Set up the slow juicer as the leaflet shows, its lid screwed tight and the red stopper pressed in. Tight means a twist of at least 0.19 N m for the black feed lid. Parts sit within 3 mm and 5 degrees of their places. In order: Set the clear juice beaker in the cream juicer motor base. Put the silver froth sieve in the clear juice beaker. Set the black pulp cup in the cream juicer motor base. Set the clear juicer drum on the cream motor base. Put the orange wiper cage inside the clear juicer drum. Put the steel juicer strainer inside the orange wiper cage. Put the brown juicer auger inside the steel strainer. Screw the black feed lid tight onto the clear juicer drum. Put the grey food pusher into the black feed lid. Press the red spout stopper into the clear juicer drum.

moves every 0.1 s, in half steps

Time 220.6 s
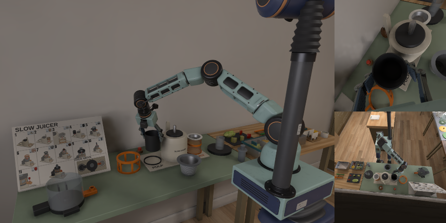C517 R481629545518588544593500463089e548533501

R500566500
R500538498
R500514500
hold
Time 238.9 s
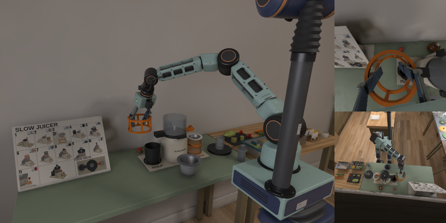C517 R464601539473591531576500565076e566520506

R571426535500514500500
R573428537500514498500
R575430539500514498500
R573432539498512500500
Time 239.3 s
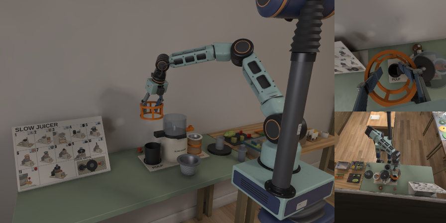C517 R480585547476591533582501557076e579510503

R577432541498514500500e555472489
R577434539500514498500e551474487
R583438542500514498500
R583452542500514500500
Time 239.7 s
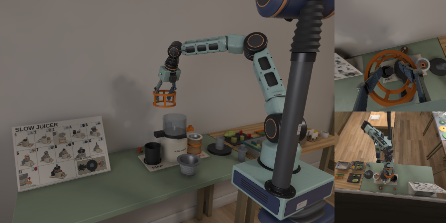C517 R497571556480591535588501548076e592504500

R579484541500514500500
R567518534500512498500
R544560524500512498500
R523586512500512498500
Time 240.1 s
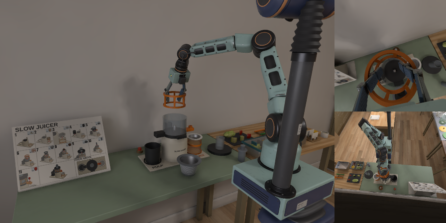C517 R510578563483591537592501540076e599501499

R508582503
R502562500500502500500
R500532498
hold
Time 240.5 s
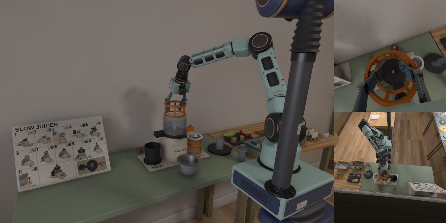C517 R510590563484591537593501538076e598503501

hold
R500498500
hold
R500502500
R500506500
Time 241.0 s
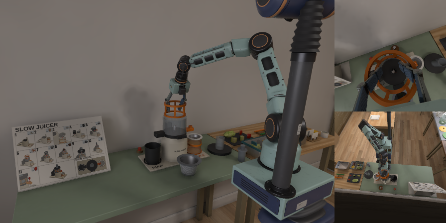C517 R510590563484591537593500538076e598503501

R500510502
R502512502502500500500
R502512500
R500510500
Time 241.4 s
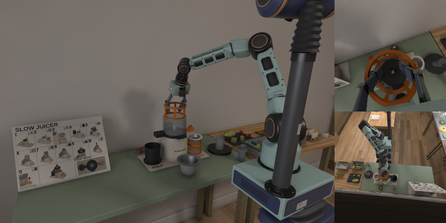C517 R510592563484591538593500538076e598504501

R500510500
R500510500
R500508500
hold
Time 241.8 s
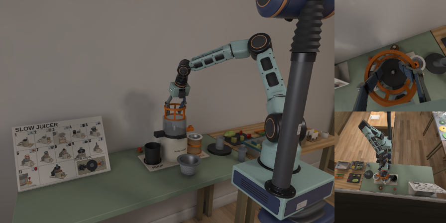C517 R510594563484591538593500538076e598504502

hold
hold
R500516500
R500534500
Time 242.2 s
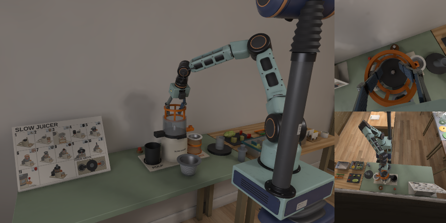C517 R510597563484591538593500538076e597505502

R500548498
R500552498
R500554500
R500554500
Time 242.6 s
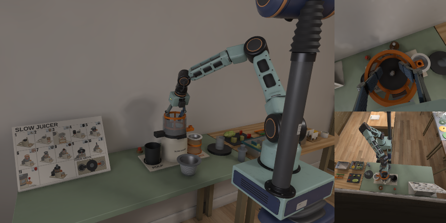C517 R510608563484591538593500538076e595507505

R500546500
R500536500e495516516
R502522500
hold
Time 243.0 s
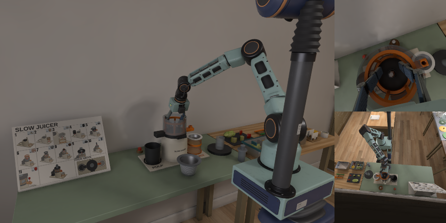C517 R510615563484591538593500538076e594510508

hold
hold
R500500500500500500490
R500500500500500500490
R500500500500500500490
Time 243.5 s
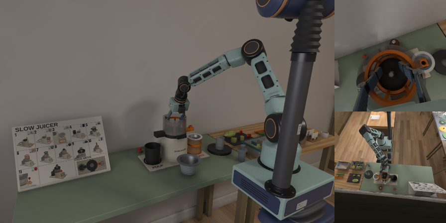C517 R510614563484591538593500538072e594510508

R500502502500500500490
R500500500500500500475
hold
hold
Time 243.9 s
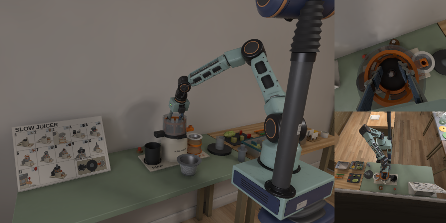C517 R510614563484591538593500538047e594510508

hold
hold
hold
R500478500
R500454500
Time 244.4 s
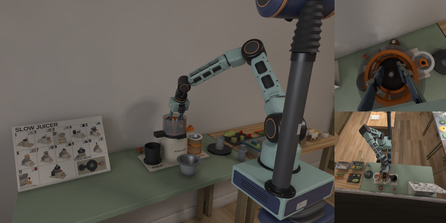C517 R510613563484591538593500538045e594510507

R500426500
R500410500500498500500
R503402494498496498500
R507406485498494498500
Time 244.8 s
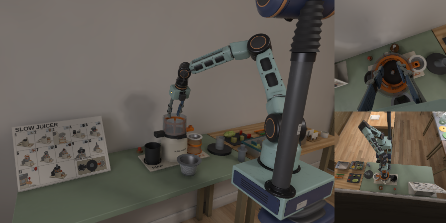C517 R511595562484591537592500539045e598504502

R513424465498492500500
R521448444498492500500
R529486426496492498500e534468453
R532522419496492498479e530472455
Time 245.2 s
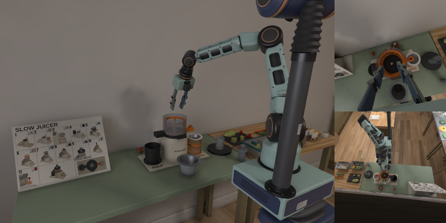C517 R515583551482592535589500545045e605497492

R533546421496492498500e524474456
R531556425496492498500e516480461
R529564428496492498500e511486469
R526568434496492498500e504490478
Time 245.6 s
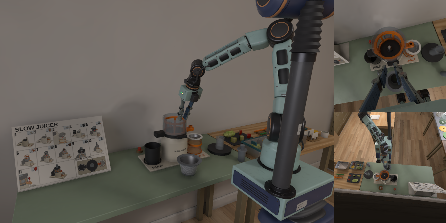C517 R522595534481593533587500550024e609492483

R526574438496490498500e497492488
R523580442496490498500e490498497
R518584451496492500500e481504512
R516588461496492500500e472512526
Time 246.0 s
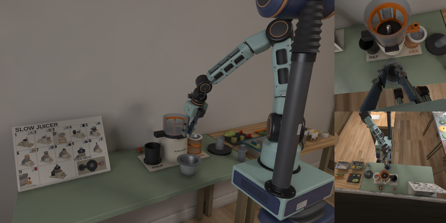C517 R527612522480593530583500556024e606491482

R511594473498492498500e462522543
R505592484498494498500e457530552
R503576492498496500500
R502552498
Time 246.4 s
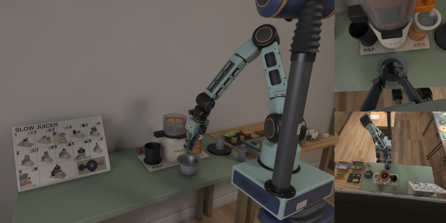C517 R529631518480594527580500559024e597497491

R500528500
R500508500
hold
hold
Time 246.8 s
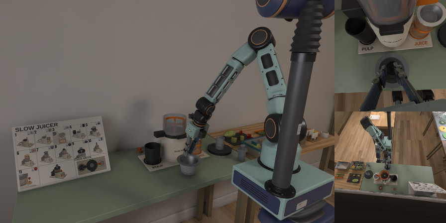C517 R529635518480594527580500559024e595498494

R500520502
R500542502
R500558500
R500560500
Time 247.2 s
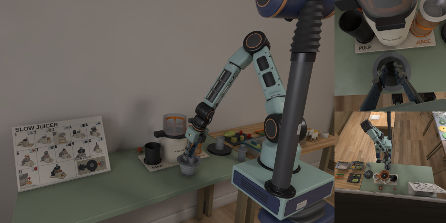C517 R529642518480594527580500559024e592503499

R500556500
R500546500500500500540
R500526500500500500540
R500508500500500500540
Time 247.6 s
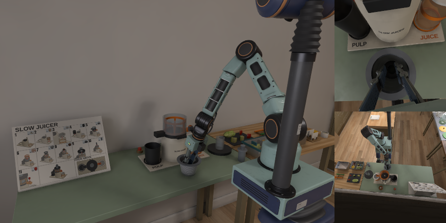C517 R529652518480594527580500559034e588511508

hold
hold
hold
hold
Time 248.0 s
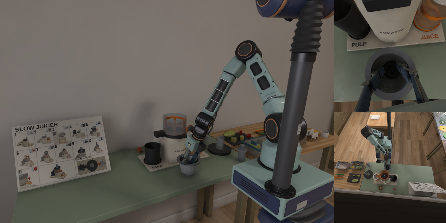C517 R529652518480594527580500559061e588512508

hold
R502476496
R505450492
R507424489e527434428
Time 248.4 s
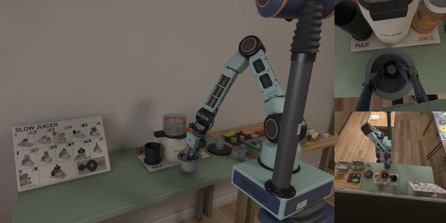C517 R529645517480594527580500559061e590506503

R509406489e538428411
R509396489e547430402
R507396491e555444409
R504398498e559458421
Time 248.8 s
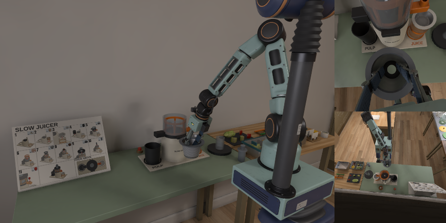C517 R531622515480594527580500559061e600492483

R501398506e556470433
R495400516e553482451
R489404527e546494476
R484406541
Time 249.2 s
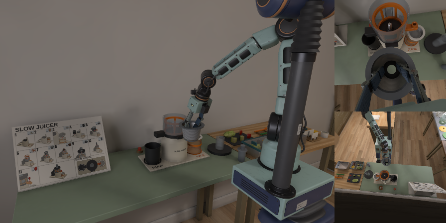C517 R530601519480594527580500559061e611488472

R479408550
R472414560
R470424566
R467432573
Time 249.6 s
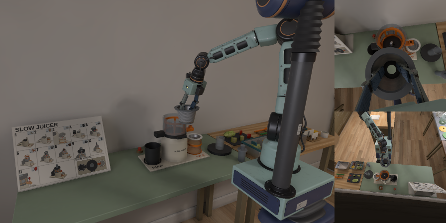C517 R524583532480594527580500560061e614490478

R465436579
R462446581
R462458585
R464488583
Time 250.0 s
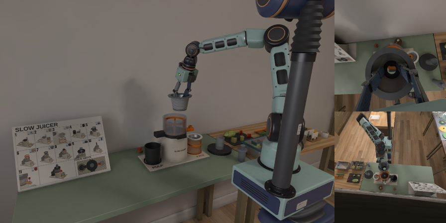C517 R516573550480594526580500560061e609497492

R467518577
R475556556
R483584535
R493598515
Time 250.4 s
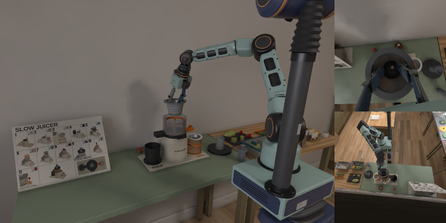C517 R511587561480594526580500560061e602505503

R498598504
R500578498
R500556496
R502528498
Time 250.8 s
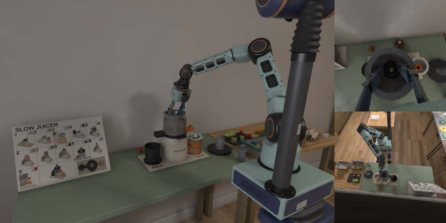C517 R511603561480594527580500559061e601509508

R502508498
hold
hold
R500500500
R500502500
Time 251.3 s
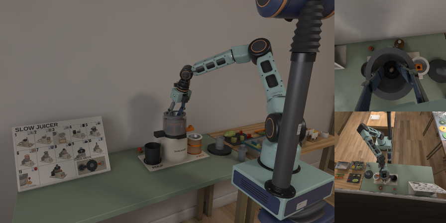C517 R511603561480594527580500559061e601509508

R500506498502500500500
R500510498502500502500
R500510498502500502500
R502508498
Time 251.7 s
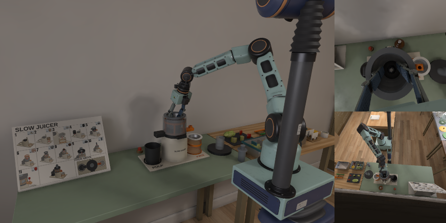C517 R511605561479594528580500559061e601509508

R500508498502500500500
R500510500
R500510500
R500510500
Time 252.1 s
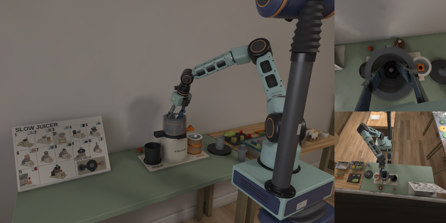C517 R511607561479593529580500559061e601509508

R500508500
R500508500
R500510500
R500510500
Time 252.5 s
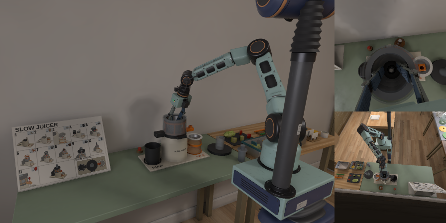C517 R511609561479593529580500559061e600510508

R500510500
R502508500
hold
R500500500
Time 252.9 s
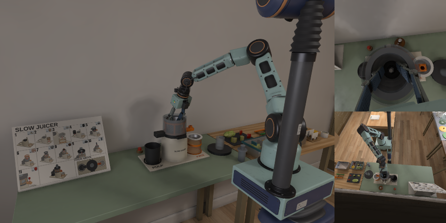C517 R511610561479593529580500559061e600510509

hold
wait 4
R500500500500500500490
R500500500500500500490
R500500500500500500490
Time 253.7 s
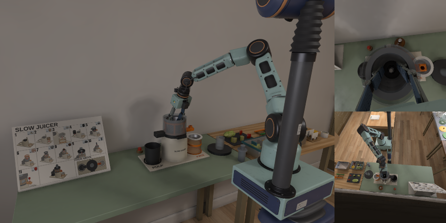C517 R511610561479593529580500559053e600510509

R502500500500500500464
hold
R500500500
hold
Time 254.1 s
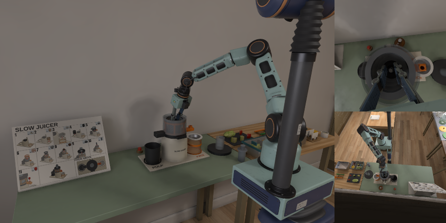C517 R511610561479593529580500559024e600510509

hold
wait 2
R500478500
R500452500
R500426500
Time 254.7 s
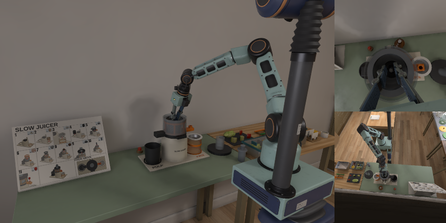C517 R511605561479593529580500559024e601509507

R502410502502496502500
R511408511504488504500
R524414526503482506500
R540444548503478506500
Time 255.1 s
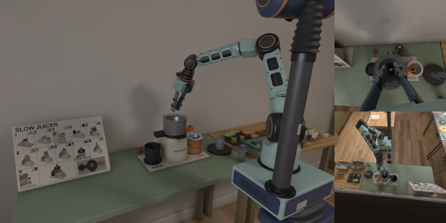C517 R514586563474592529575501566024e608505503

R550474567505478507500
R545504582505478509500
R528524587505476509540
R502538589505476509500
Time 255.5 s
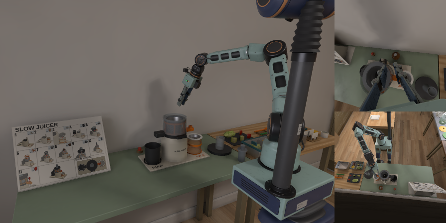C517 R522585580464589527563502578025e619513510

R478546586507478509500
R457556574507478509500
R449562558507478507500
R452574546507478509500
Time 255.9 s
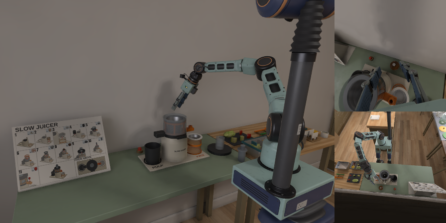C517 R515596596454586523548503588064e614531524

R461584533507478509500
R472594520507478509500
R479598510507478509500
R489596505505486507500
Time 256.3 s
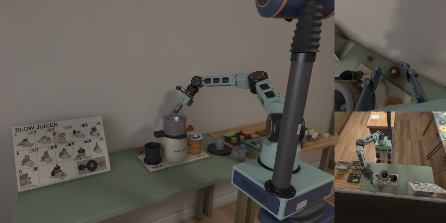C517 R509616601445582518533501594064e612549531

R498594502504494502500
R500576498
R500556498
R500526500
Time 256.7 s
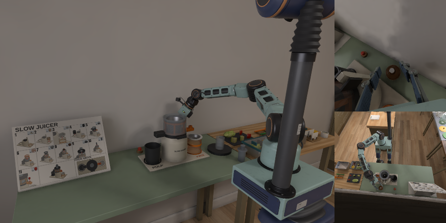C517 R508633601444581518530500595064e613558533

hold
R500500500
hold
R500504500
R500520498
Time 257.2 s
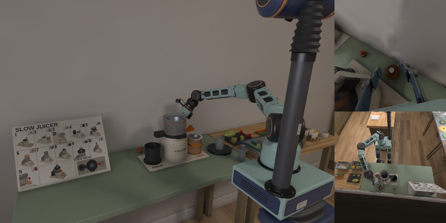C517 R508634601444581518530500595064e613559533

R498538498
R498546498
R500542500
R500526500
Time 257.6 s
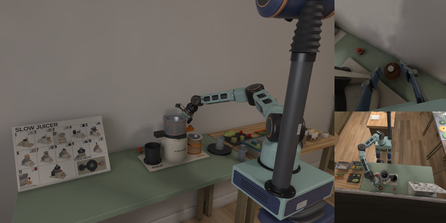C517 R508643601444581518530500595064e612563534

hold
hold
R500500498500500500460
R500500500500500500460
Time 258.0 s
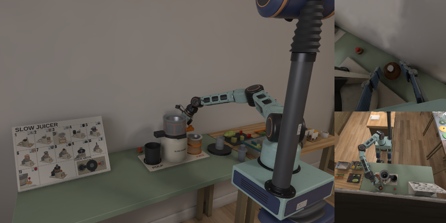C517 R508644601444581518530500595063e612564534

R500500500500500500460
R500500500500500500460
R500500500500500500468
hold
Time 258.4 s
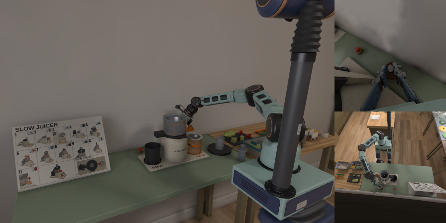C517 R508644601444581518530500595019e612564534

hold
hold
hold
hold
R500478500
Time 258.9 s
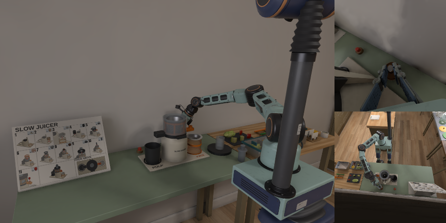C517 R508644601444581518530500595019e612564534

R500452500
R500422500
R500406500
R500398500500502500500
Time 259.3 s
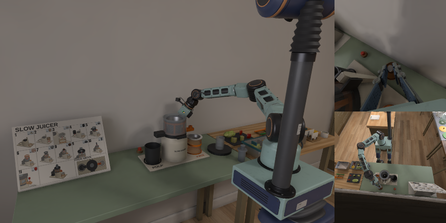C517 R508629601444581518530500595019e613556533

R500396500500504500500
R498398498500508500500
R498396496500512502500
R497396490500514500500
